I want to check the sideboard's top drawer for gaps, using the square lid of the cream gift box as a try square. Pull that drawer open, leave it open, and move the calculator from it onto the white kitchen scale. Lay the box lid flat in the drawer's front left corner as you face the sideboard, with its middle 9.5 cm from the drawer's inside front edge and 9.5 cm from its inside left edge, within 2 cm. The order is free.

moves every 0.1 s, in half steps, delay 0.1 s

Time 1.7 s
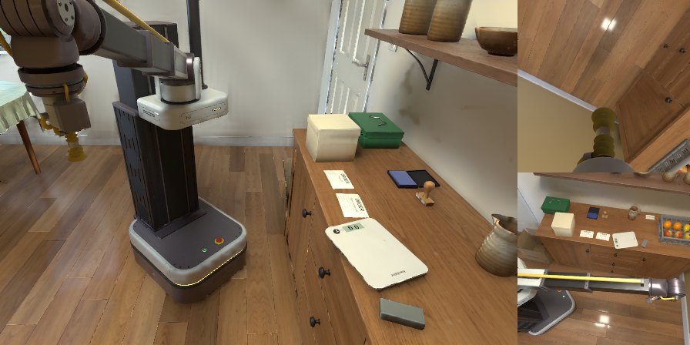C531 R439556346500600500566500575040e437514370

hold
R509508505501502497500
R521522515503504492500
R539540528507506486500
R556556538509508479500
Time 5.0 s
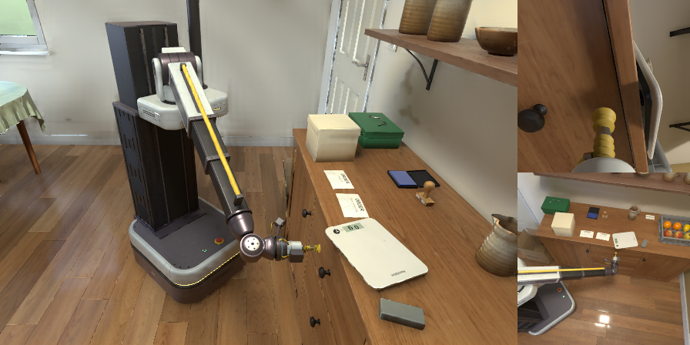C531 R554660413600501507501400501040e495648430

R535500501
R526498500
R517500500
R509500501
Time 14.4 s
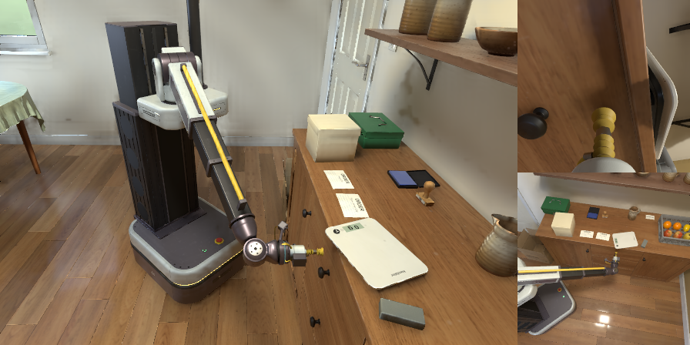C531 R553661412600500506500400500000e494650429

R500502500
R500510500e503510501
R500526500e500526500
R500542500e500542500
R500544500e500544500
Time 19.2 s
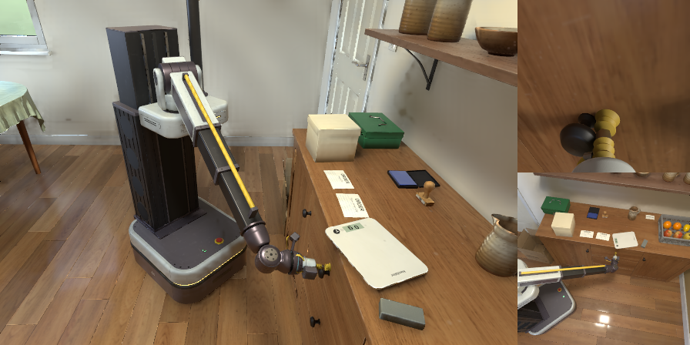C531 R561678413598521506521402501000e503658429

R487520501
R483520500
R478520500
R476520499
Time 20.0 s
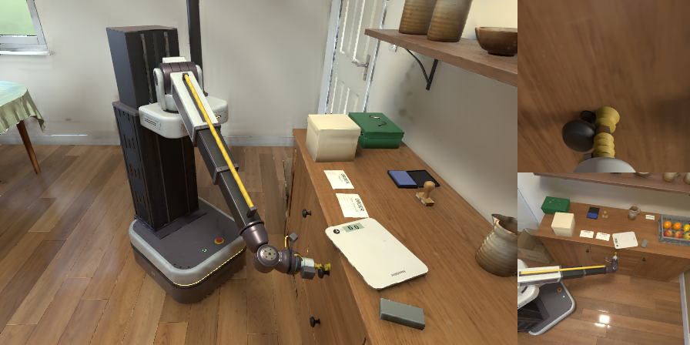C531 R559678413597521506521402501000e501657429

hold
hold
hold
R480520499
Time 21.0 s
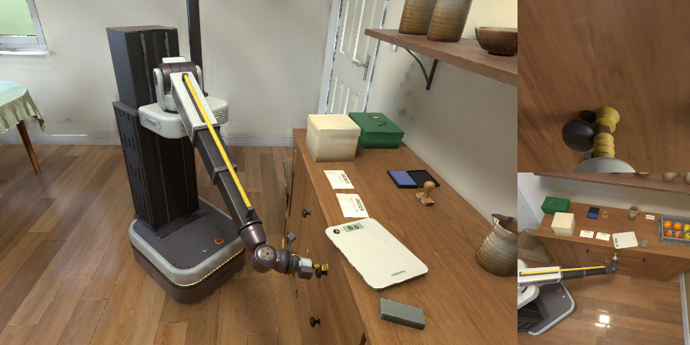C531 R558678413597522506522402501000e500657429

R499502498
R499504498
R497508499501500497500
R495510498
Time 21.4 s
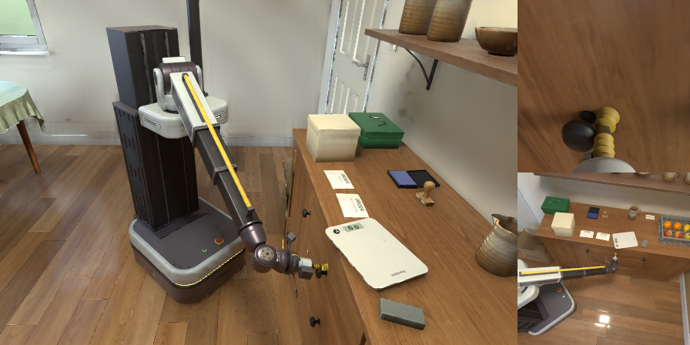C531 R558678413597521506521402501000e500657429

R493512498
R488514498
R481514497
R475514497
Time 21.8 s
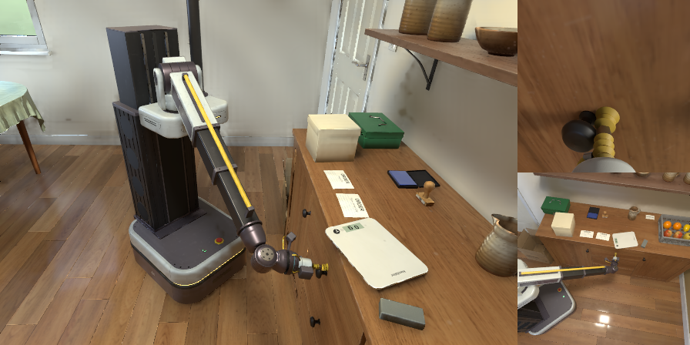C531 R558678413598521506521402501000e500657429

R467516498
R458516497
R449516496
R449516496
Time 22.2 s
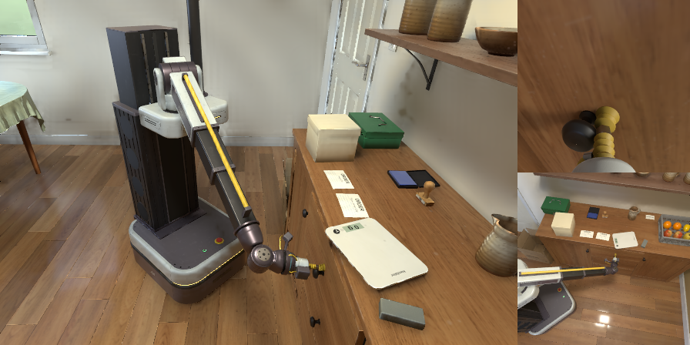C531 R553678413597521507521402501000e496657429

R453516495
R455516496
R455516496
R458514497
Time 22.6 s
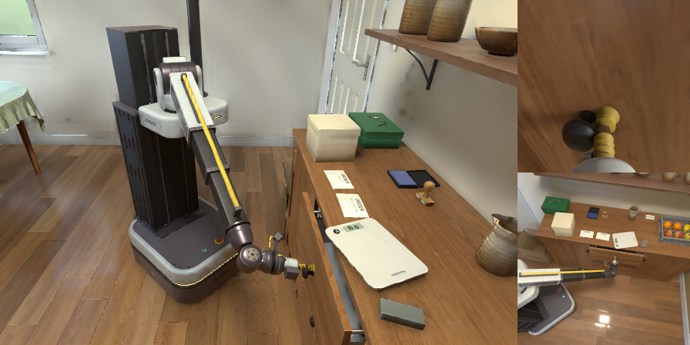C531 R546678412597521506521402501000e489657429

R460514497
R462514498
R466512496
R475512497
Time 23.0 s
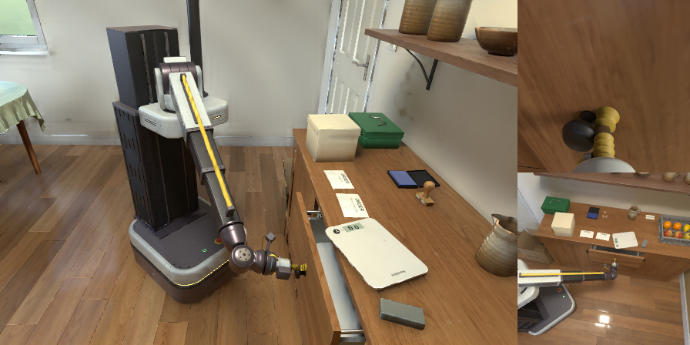C531 R541678412597521507521402501000e485657429

hold
R486512497
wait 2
R482512498
R478514498
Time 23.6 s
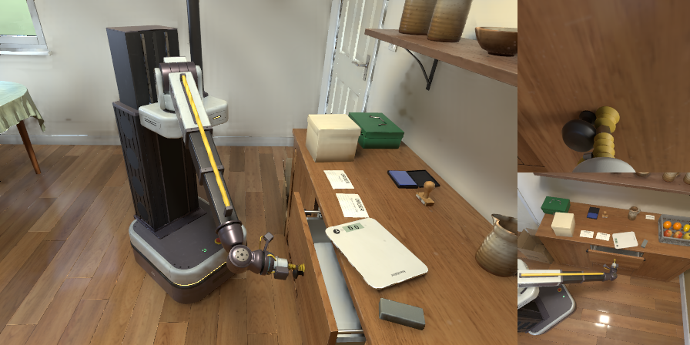C531 R540678412597521507521402501000e484657429

R469514497
R462514498
R454514497
R447514497
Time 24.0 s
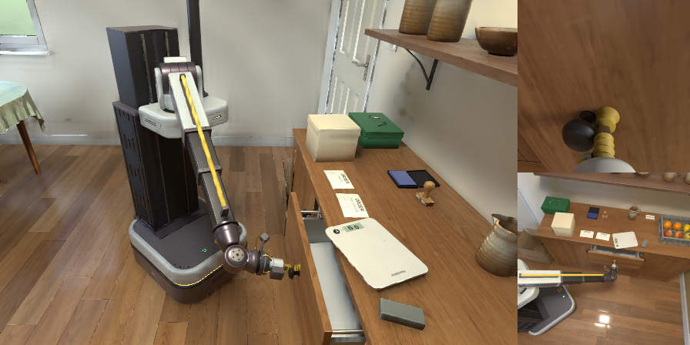C531 R536678411597521507521402501000e480657429

R442514495
R436514495
R431514495
R428514496
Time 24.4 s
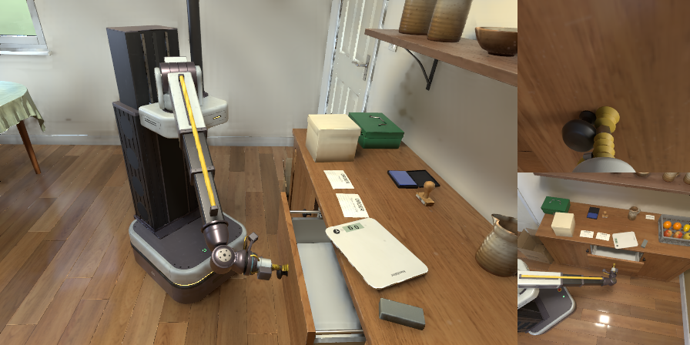C531 R526678411597521507521402501000e471656428

R427514495
R425516495
R425516495
R427514495
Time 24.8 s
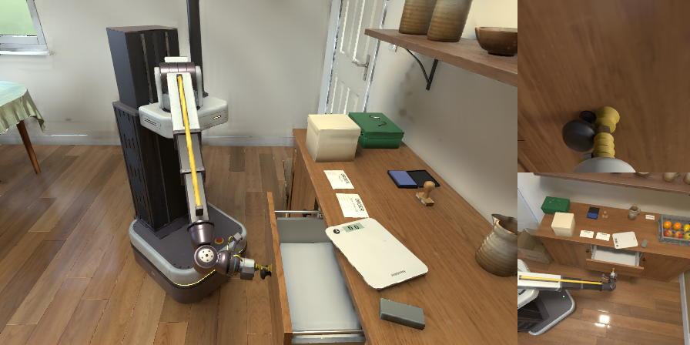C531 R512678410597521507521402501000e460656428

R428514496
R428514496
R428514496
R428514496
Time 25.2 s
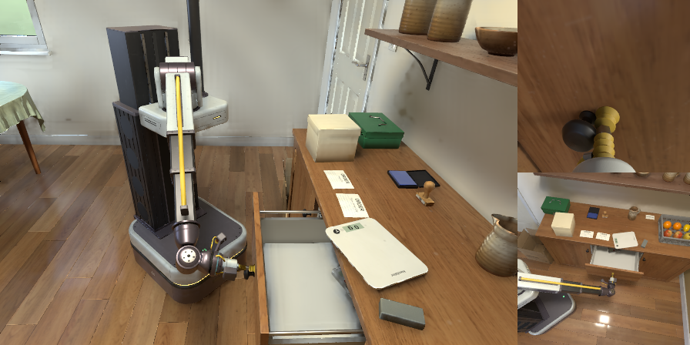C531 R500678409597521507521402501000e449656428

R428514496
R425514495
R425514495
R428514496
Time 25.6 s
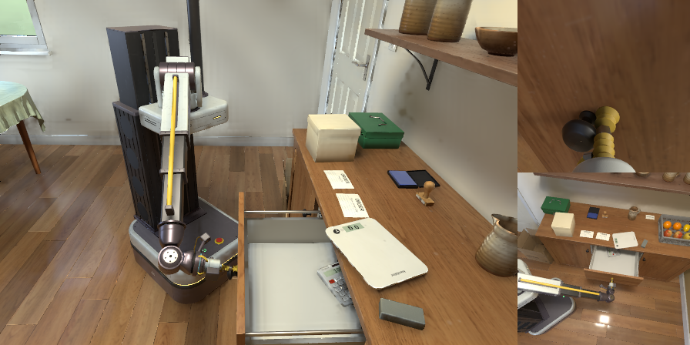C531 R489678409597521507521402501000e439656427

R428514496
R428514496
R428514496
R434514496
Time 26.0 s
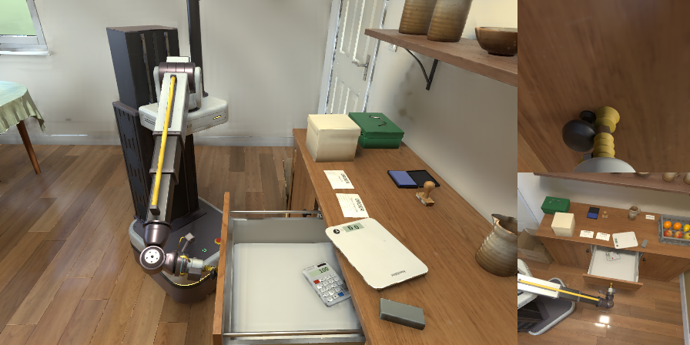C531 R477678408597521507521402501000e428656426

R440514496
R445514496
R452514498
R458512497
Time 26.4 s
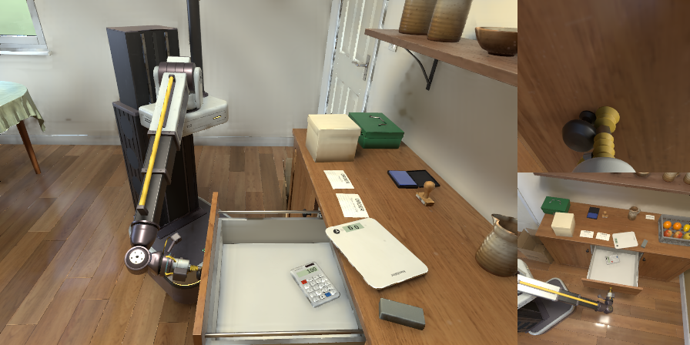C531 R468678407597521507521402501000e421656426

R467512498
R471510498
hold
hold
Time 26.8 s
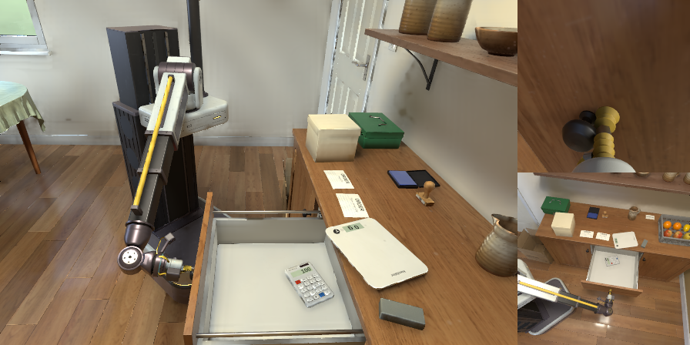C531 R465678407597521507521402501000e418656426

hold
R493506498501502497530
R495498498
R493484498
R488466498499500498500
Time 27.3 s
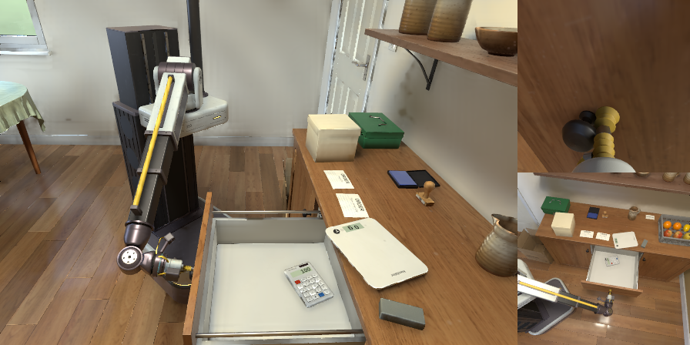C531 R465678407597521506521402501040e417655426

R480446499500500504500
R474432500498500512500
R465414499497498519500
R465400499497498525500
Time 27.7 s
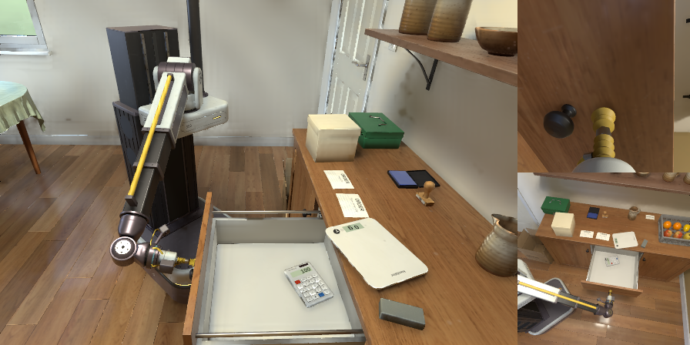C531 R460666407596526506526403502040e414640426

R481392501498498529500
R504390505497498529500
R537402511497498531500
R567420517496498534500
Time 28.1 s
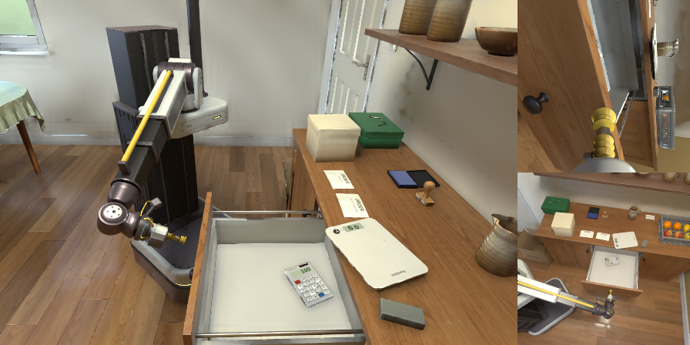C531 R458644407589545507545411505040e417613428

R591450522495498532500
R605472525497498529500
R612488529498498529500
R614492528498498529500
